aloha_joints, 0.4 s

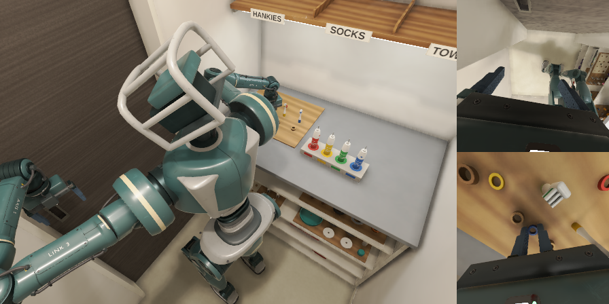R joints 87 10 114 103 -81 -68 -92, 251 -558 22, 0 0 -100, -40 -92 0, 20. L joints 24 103 -14 123 -74 93 -151, 311 402 251, 0 0 -100, 0 -100 0, 110. Torso joints 396. Base. Camera -375 241 943, 51 -40 -76, -69 -72 -9
[0.423, 1.802, -0.236, 2.151, -1.288, 1.615, -2.629, 1.00, 1.517, 0.171, 1.995, 1.803, -1.410, -1.181, -1.607, 0.18, 0.396, 0.000, 0.000, 0.000]

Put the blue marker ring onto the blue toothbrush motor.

[0.424, 1.802, -0.237, 2.151, -1.288, 1.614, -2.629, 1.00, 1.579, 0.156, 1.913, 1.868, -1.470, -1.240, -1.628, 0.10, 0.396, 0.000, 0.000, 0.000]
